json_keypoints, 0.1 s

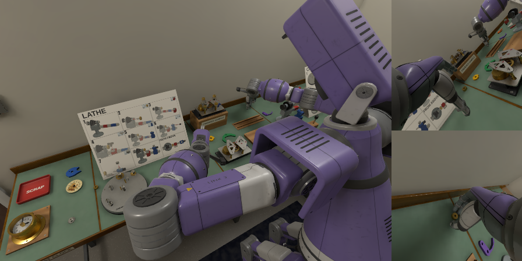R 676 -268 15, 0 0 -100, 63 -77 0, 24, tips 15 27 124, 24 67 125, 6 66 125, -10 40 66. L 419 216 120, 42 -19 -89, -74 49 -45, 96, tips 15 12 123, 24 -105 124, 6 -106 125, -10 -40 66. Base. Camera -74 507 713, 66 -34 -67, -46 -89 0
{"right": {"points": [676.3, -267.5, 134.7, 662.2, -250.6, 14.7, 690.2, -284.8, 14.8], "thumb": [15.3, 27.1, 124.1], "index": [23.7, 66.7, 125.0], "middle": [6.4, 65.9, 125.1], "ring": [-9.9, 40.2, 66.0]}, "left": {"points": [369.4, 238.7, 226.2, 376.3, 244.3, 93.2, 462.4, 187.0, 145.8], "thumb": [15.1, 12.3, 123.0], "index": [23.9, -105.4, 124.3], "middle": [6.1, -106.2, 125.3], "ring": [-9.8, -39.9, 65.9]}, "base": [0.0, 0.0, 0.000]}

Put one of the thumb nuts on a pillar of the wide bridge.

{"right": {"points": [676.2, -267.6, 134.7, 664.5, -253.6, 14.7, 687.7, -282.0, 14.8], "thumb": [15.2, 30.4, 124.1], "index": [23.7, 62.7, 125.0], "middle": [6.4, 60.9, 125.1], "ring": [-9.9, 40.3, 65.2]}, "left": {"thumb": [15.0, 12.0, 123.1], "index": [23.5, -105.6, 124.3], "middle": [5.5, -106.2, 125.3], "ring": [-9.8, -39.9, 65.8]}}
